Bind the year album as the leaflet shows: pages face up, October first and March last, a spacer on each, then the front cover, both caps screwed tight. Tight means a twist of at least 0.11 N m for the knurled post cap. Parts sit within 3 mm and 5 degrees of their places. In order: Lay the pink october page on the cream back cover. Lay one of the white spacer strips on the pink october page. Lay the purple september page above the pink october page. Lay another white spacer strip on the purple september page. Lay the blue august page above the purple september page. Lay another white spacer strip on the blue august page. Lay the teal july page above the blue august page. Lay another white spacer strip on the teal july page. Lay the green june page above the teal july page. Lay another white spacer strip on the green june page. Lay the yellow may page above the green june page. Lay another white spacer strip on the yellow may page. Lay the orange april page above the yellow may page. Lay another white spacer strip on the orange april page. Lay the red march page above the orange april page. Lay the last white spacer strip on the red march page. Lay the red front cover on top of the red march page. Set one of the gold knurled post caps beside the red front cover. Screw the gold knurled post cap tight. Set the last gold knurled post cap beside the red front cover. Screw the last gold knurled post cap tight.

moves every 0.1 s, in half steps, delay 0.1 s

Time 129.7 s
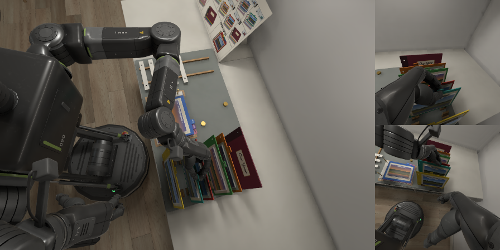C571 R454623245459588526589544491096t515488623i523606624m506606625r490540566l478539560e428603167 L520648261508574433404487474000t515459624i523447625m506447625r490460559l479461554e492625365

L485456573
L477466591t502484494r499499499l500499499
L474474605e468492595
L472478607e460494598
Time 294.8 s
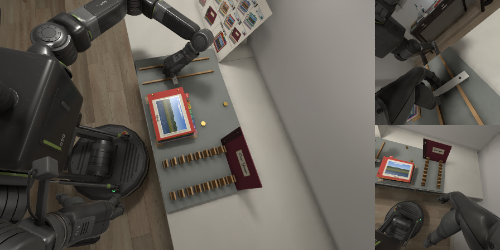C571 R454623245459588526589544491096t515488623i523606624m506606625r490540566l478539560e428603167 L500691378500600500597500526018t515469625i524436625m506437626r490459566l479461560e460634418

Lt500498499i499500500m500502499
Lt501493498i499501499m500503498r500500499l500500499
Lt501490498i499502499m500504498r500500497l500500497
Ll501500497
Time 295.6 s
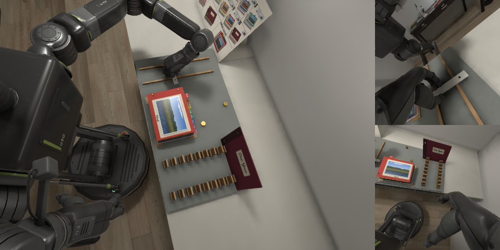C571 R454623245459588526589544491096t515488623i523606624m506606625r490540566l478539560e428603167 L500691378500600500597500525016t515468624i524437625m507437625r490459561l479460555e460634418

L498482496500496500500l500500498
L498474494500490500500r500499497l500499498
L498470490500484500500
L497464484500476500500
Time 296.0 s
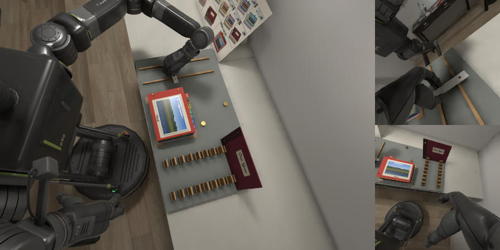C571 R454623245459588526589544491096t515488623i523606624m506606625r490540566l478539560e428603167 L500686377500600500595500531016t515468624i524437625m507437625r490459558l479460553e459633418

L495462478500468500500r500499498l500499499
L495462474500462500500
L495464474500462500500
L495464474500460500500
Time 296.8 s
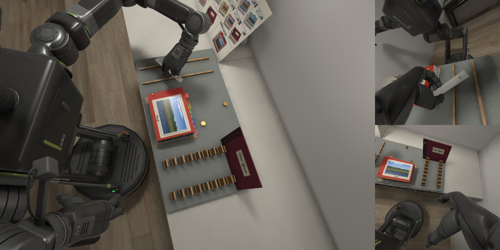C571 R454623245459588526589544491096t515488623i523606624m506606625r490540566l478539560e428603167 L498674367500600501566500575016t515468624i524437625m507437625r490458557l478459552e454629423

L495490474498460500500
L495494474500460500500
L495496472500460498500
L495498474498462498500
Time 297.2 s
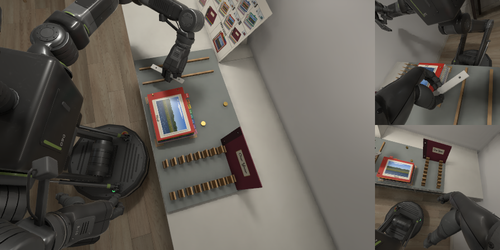C571 R454623245460588526589544491096t515488623i523606624m506606625r490540566l478539560e428603167 L497672361500600500543500591016t515468624i524437625m507437625r490458557l478459552e449628425

L495498474498462500500
L497498474500460500500
L497500472500460500500
L495504472500460500500
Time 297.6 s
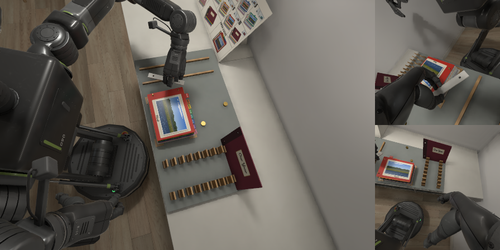C571 R454623245459588526589544491096t515488623i523606624m506606625r490540566l478539560e428603167 L497673356500600500516500599016t515468624i524437625m507437625r490458557l478459552e445628427

L495506474498462500500
L495508474498462498500
L495510474500464498500
L495508476500466500500
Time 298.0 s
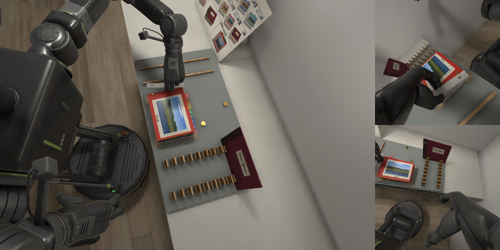C571 R454623245460588526589544491096t515488623i523606624m506606625r490540566l478539560e428603167 L496675350500600500489500599016t515468624i524437625m507437625r490458557l478459552e441629429

L497506482500474500500
L498504488500482500500e492492504
L498502494500490500500
hold
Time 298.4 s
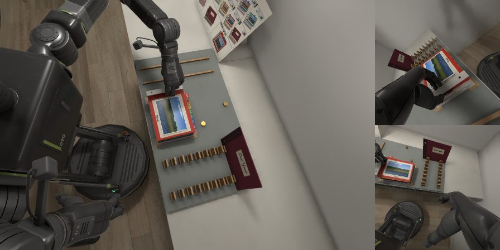C571 R454623245460588526589544491096t515488623i523606624m506606625r490540566l478539560e428602167 L496676348500600500475500597016t515468624i524437625m507437625r490458557l478459552e440627429

L500500498
hold
hold
hold
hold
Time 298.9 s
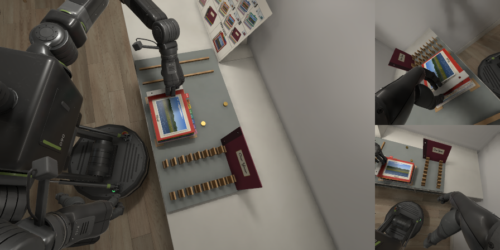C571 R454623245460588526589544491096t515488623i523606624m506606625r490540566l478539560e428602167 L496676348500600500475500597016t515468624i524437625m507437625r490458557l478459552e440628429

hold
L500500500
hold
hold
L500498500
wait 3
L500500500
L502502500498502500500
L502504500
L502504500498502500500
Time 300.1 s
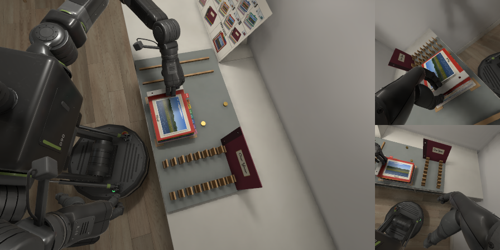C571 R454623245460588526589544491096t515488623i523606624m506606625r490540566l478539560e428602167 L496677348500600499476501597016t515468624i524437625m507437625r490458557l478459552e441628429

hold
L500502500
hold
hold
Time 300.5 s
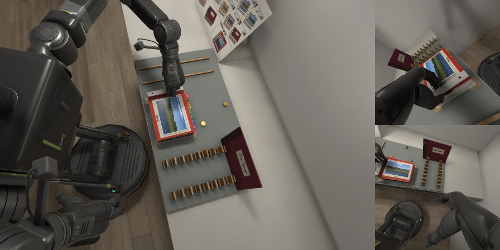C571 R454623245460588526589544491096t515488623i523606624m506606625r490540566l478539560e428602167 L496677348500600498476502597016t515468624i524437625m507437625r490458557l478459552e441628429

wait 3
L500500500
L500502500
L500506500500502500500
L500506500
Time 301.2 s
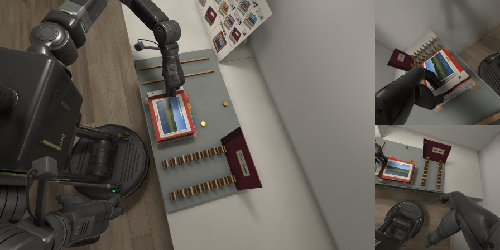C571 R454623245460588526589544491096t515488623i523606624m506606625r490540566l478539560e428602167 L496678348500600498476502597016t515468624i524437625m507437625r490458557l478459552e441628429

L498504500
L498504500
hold
L500502500
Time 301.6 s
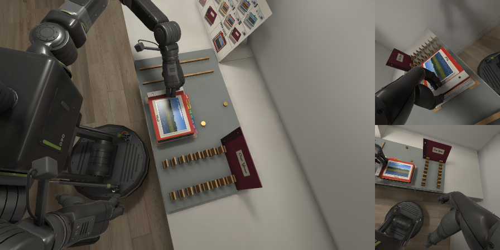C571 R454623245460588526589544491096t515488623i523606624m506606625r490540566l478539560e428602167 L496679348500600498477502597016t515468624i524437625m507437625r490458557l478459552e441628429

hold
hold
hold
L500500498t499496499i500501500m500502500
Lt500499500i500501500m500501500
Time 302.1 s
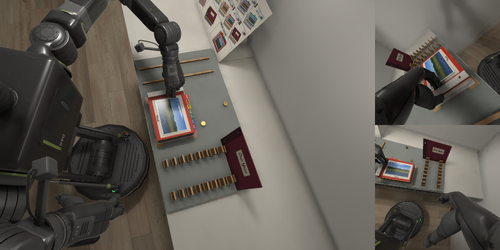C571 R454623245460588526589544491096t515488623i523606624m506606625r490540566l478539560e428602167 L496679348500600498477502597017t515468624i524436625m507437625r490458557l478459552e441629429

Lt500501500i500499500m500499500
Lt500502500i500498500m500498500
L502490498500498500500t500502500i500497500
L506480496498494500500t500502500m500498500
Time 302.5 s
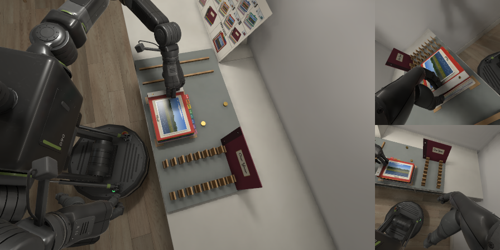C571 R454623245460588526589544491096t515488623i523606624m506606625r490540566l478539560e428602167 L497679348500600498476502597021t515470624i524434625m507435626r490458557l478459552e441629429

L516470487496488502500t500503500i500499500r500502502l500501502
L527464479494482504500r500502506l500500503
L541458468490476504500l500501503
L549458462488470504500l501503504
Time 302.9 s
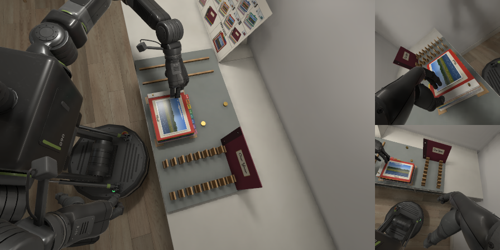C571 R454623245460588526589544491096t515488623i523606624m506606625r490540566l478539560e428602167 L502672344498600494465505594025t515473624i524433625m507434626r490460562l478459555e445628427

L553460460486466507500m499499500r500500502l501502503
L552460458486464507500r500500502l501501503
L554460458486464507500r500500502e541486476
L554462458486464507500r500500502
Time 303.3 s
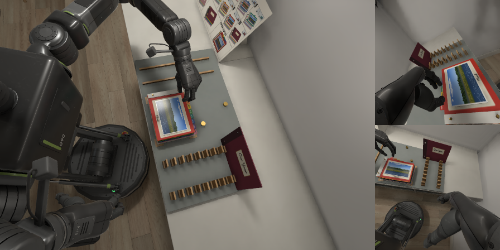C571 R454623245460588526589544491096t515488623i523606624m506606625r490540566l478539560e428602167 L513665335496599484443511582025t515473624i524433625m506433626r490460564l479462558e453626423

L554462458486464507500r500500502l500499501
L552464458486464507500
L552462458486464507500
L552462458486464507500
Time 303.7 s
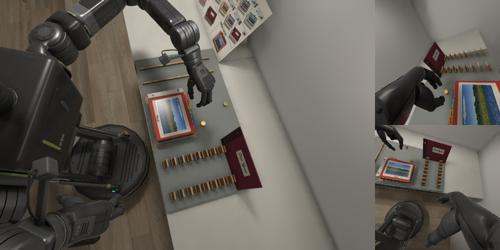C571 R454623245459588526589544491096t515488623i523606624m506606625r490540566l478539560e428602167 L524657326496596473424514563025t515473624i524433625m506433626r490460566l479461559e462624417

L552460458486464507500
L552462458486462507500e541476462
L550462458488464506500
L550462458488464506500
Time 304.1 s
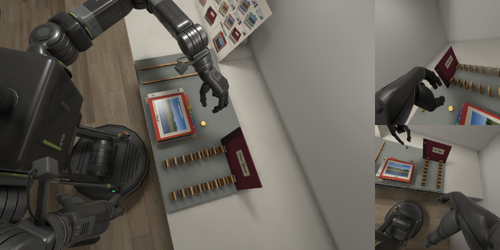C571 R454623245459588526589544491096t515488623i523606624m506606625r490540566l478539560e428603167 L535650317499593464410514540025t515473624i524433625m506433626r490460566l479461559e470620409

L552462454486464507500
L552468450486464507500
L552476440488466506500
L551482432488468504500
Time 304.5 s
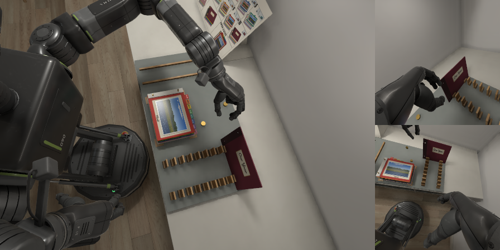C571 R454623245460588526589544491096t515488623i523606624m506606625r490540566l478539560e428603167 L547643306504590456402512516025t515473624i524433625m506433626r490460566l479461559e479616398

L553492420488470504500e547486414
L555498410490472504500e544488404
L552500406490474504500e544492390
L552504404490472504500e536498387
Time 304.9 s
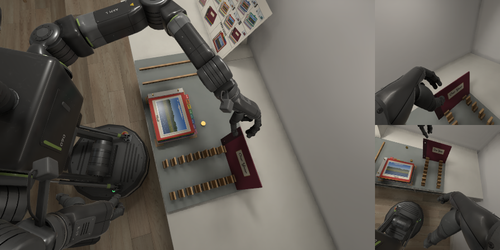C571 R454623245459588526589544491096t515488623i523606624m506606625r490540566l478539560e428603167 L558642288510586451400508495025t515473624i524433625m506433626r490460566l479461559e488614378

L550510406490474504500
L547514408492476504500
L539520420492480502500
L527522433494486502500
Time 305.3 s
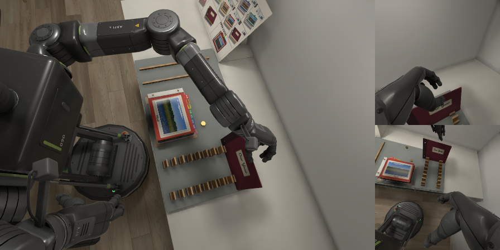C571 R454623245459588526589544491096t515488623i523606624m506606625r490540566l478539560e428602167 L568645269515584448402504478025t515473624i524433625m506433626r490460566l479461559e493616355

L516522455496492500500
L507518472
L502512490
hold
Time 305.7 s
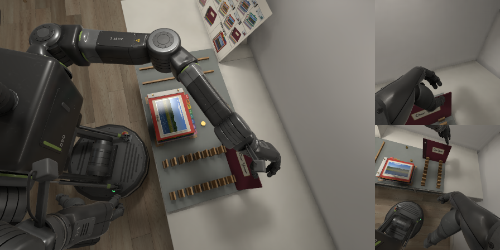C571 R454623245459588526589544491096t515488623i523606624m506606625r490540566l478539560e428602167 L571649262516583447403503475025t515473624i524433625m506433626r490460566l479461559e493618346

hold
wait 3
L498496504
hold
hold
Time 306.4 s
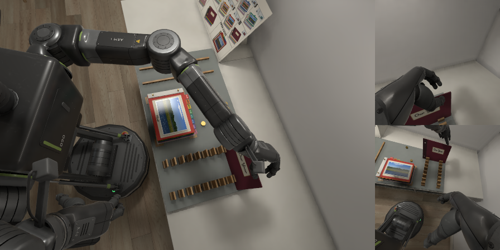C571 R454623245459588526589544491096t515488623i523606624m506606625r490540566l478539560e428602167 L571649262517583447403503475025t515473624i524433625m506433626r490460566l479461559e493618346

hold
L496502502t500497500i500502500m500503500
L496506502t500495500i500504500m500506500
L494514502t500495500
L494516502i500504500e502502500
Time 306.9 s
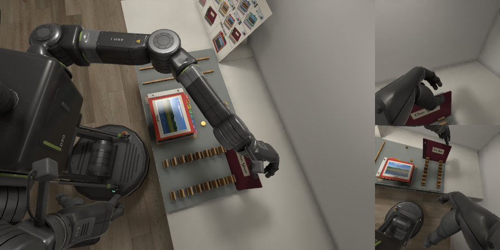C571 R454623245459588526589544491096t515488623i523606624m506606625r490540566l478539560e428602167 L570651262517583447403503475017t515469624i524437625m506438626r490460566l479461559e493619347

L494520502t500496499i499501500m500502499r500500499
L494516502t500499500i500501500m500501500r500499500
L494514504500500502500t500498499i500501500m500502499
L496510504498498506500t501494498i500503499m500503498r500500498l500500498
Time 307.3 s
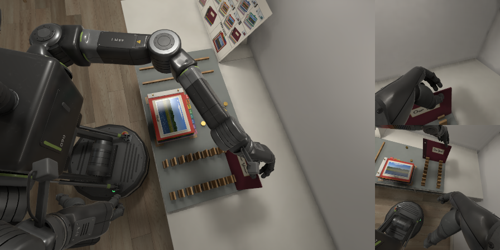C571 R454623245459588526589544491096t515488623i523606624m506606625r490540566l478539560e428602167 L569655262516583447403503475013t515466624i524438625m506440625r490459566l479461559e493620348

L498506506498498508500t500501500i500501500m500499500r500501500l500500501
L498502504498500508500r500500501l500500501
L500500506496502508500r500500501
L500500506496500508500
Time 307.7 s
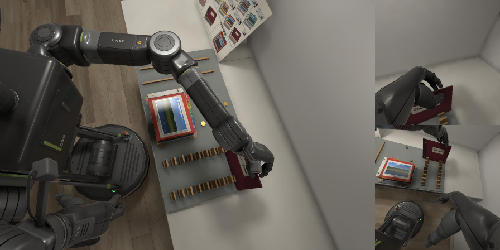C571 R454623245460588526589544491096t515488623i523606624m506606625r490540566l478539560e428602167 L569656262512583446403497475013t515467624i524439625m506439625r490460566l479461560e493621347

L498498506496500510500
L498498504498500510500
L498500506498500508500
L498500506498500508500
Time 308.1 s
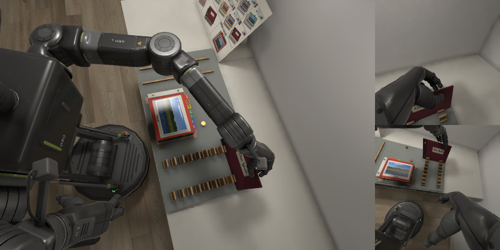C571 R454623245459588526589544491096t515488623i523606624m506606625r490540566l478539560e428602167 L569657263506583444404490475013t515467624i524439625m506439625r490460566l479461560e493621346

L500500506496500508500
L500500504496500510500
L498500506498500508500
hold
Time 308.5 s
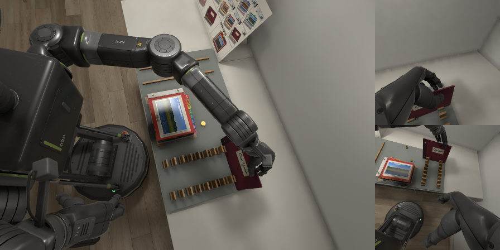C571 R454623245459588526589544491096t515488623i523606624m506606625r490540566l478539560e428602167 L569657264501582443405484475013t515467624i524439625m506439625r490460566l479461560e493622345

L498498504498500502500
hold
hold
hold
